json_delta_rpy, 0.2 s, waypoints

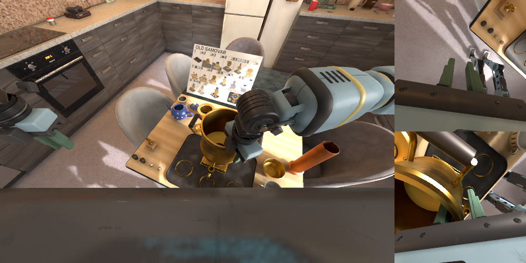R 340 -124 969, 1 0 -100, -93 -36 -1, 30. L 333 382 1052, 0 0 -100, 1 -100 0, 23. Base. Head 0 54. Camera 145 0 1377, 58 0 -81, 0 -100 0

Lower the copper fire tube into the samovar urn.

{"right": {"position": {"x": -0.1, "y": -0.1, "z": 7.1}}, "left": {"position": {"x": 0.3, "y": 0.1, "z": 0.3}}, "base": {"forward": -0.2, "left": 0.0, "turn_left": 0.0}}
